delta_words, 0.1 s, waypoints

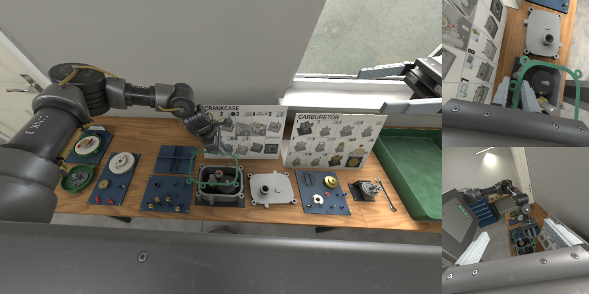R 309 201 275, -96 24 15, 18 8 98, 110. L 12 577 371, 45 89 -4, -5 -2 -100, 24. Base. Head 3 56. Camera 749, 0 83 56, 100 0 0

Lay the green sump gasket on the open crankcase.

R right 0 L right 28 down 41 near 18 tipleft 1 close 8 B500500500 E495497
